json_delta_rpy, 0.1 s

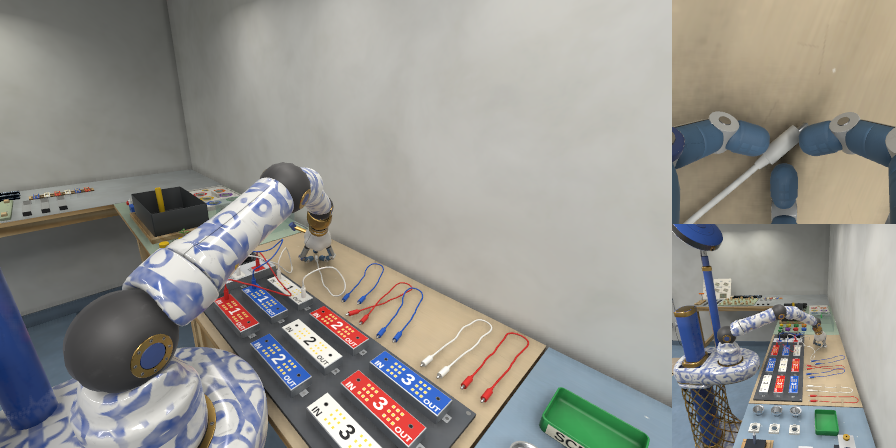R 654 400 13, 24 40 -88, 97 -10 22, 22, tips 0 -19 133, 17 10 133, -17 10 133. Base. Camera 42 -385 538, 62 69 -37, 75 -66 1

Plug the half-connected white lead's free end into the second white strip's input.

{"arm": {"position": {"x": 0.3, "y": -0.2, "z": -2.3}}}
